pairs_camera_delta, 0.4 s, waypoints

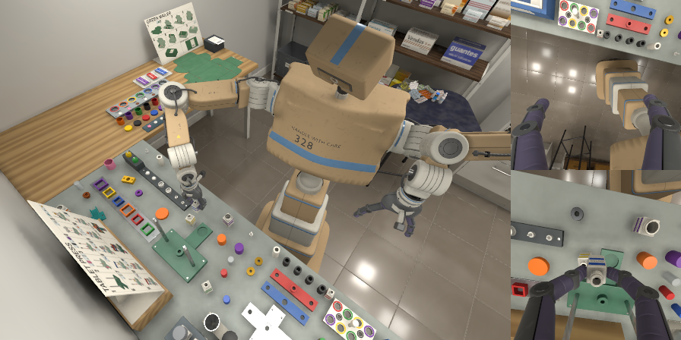R -243 141 1046, -4 60 80, 85 43 -28, 21, tips 0 -18 146, 0 19 146. L 376 158 759, -4 60 80, -91 -34 22, 126, tips 0 75 146, 0 -74 147. Base. Camera 1081, 4 -60 -80

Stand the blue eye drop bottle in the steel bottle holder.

R: position x=+0 y=+0 z=+0 grip=-15 thumb thumb_x=+0 thumb_y=+9 thumb_z=-3 index index_x=+0 index_y=-14 index_z=-4 | L: position x=+0 y=+0 z=+0 | base forward=+28 left=-112 turn_left=+2.6
